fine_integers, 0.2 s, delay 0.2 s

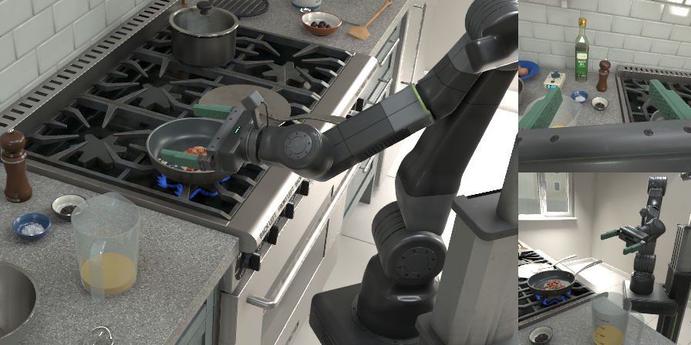R 250 366 289, 73 66 -17, 68 -70 22, 110. Camera -939 766 1086, 75 -34 -57, -38 -92 6
24979,36591,28913,-19299,-10041,-17765,11000

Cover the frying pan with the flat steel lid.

27589,36747,28036,-19999,-10355,-17546,11000
